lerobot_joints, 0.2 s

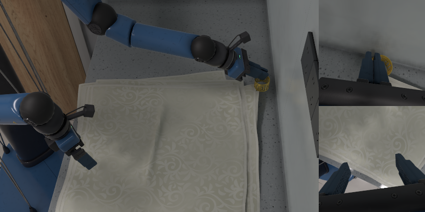R joints -26 23 93 11 -106 127, 520 48 125, 6 23 -97, 99 -13 3, 94. L joints 33 28 58 -27 -33 -147, 633 640 74, 53 64 -55, 77 -64 1, 6. Torso joints 745. Camera 1161 -107 1031, -53 35 -78, 63 77 -9
{"right_j1.pos": -26.3, "right_j2.pos": 22.7, "right_j3.pos": 92.8, "right_j4.pos": 11.1, "right_j5.pos": -106.2, "right_j6.pos": 127.3, "right_grip.pos": 100, "left_j1.pos": 32.9, "left_j2.pos": 27.8, "left_j3.pos": 58.3, "left_j4.pos": -26.8, "left_j5.pos": -33.4, "left_j6.pos": -147.1, "left_grip.pos": 6, "t1.pos": 744.7}

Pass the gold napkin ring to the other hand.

{"right_j1.pos": -26.3, "right_j2.pos": 22.7, "right_j3.pos": 92.8, "right_j4.pos": 11.1, "right_j5.pos": -106.2, "right_j6.pos": 127.3, "right_grip.pos": 100, "left_j1.pos": 33.0, "left_j2.pos": 27.2, "left_j3.pos": 62.5, "left_j4.pos": -24.7, "left_j5.pos": -36.7, "left_j6.pos": -149.8, "left_grip.pos": 0, "t1.pos": 744.7}
